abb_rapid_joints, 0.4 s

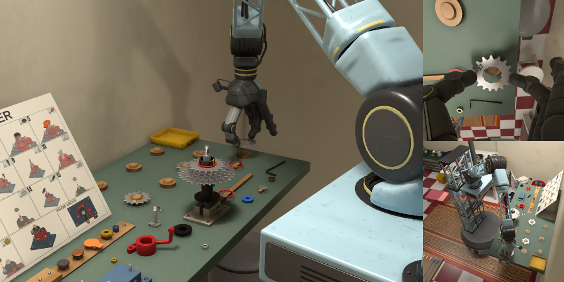R joints 18 49 -23 92 25 44 35, 666 -401 50, 0 1 -100, 4 -100 -1, 54, tips 0 -40 164, 30 103 172, 0 37 166, -30 106 171. Torso joints 510. Camera -206 791 618, 60 -72 -36, -77 -64 0
MoveAbsJ [17.7,48.9,-23.1,92.3,25.3,44.4,35.5], vmax, fine, tool0;
g_MoveTo 53.6;
Set_thumb [0.0,-40.0,164.1];
Set_index [30.3,102.9,172.5];
Set_middle [0.0,36.8,165.6];
Set_ring [-30.3,106.3,171.5];
Set_torso [510.4];

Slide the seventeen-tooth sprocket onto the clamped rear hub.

MoveAbsJ [16.3,47.4,-24.9,92.7,25.7,46.0,36.2], vmax, fine, tool0;
g_MoveTo 38.8;
Set_thumb [0.0,-32.4,162.0];
Set_index [30.3,95.4,176.0];
Set_middle [0.0,24.2,161.8];
Set_ring [-30.3,103.2,172.6];
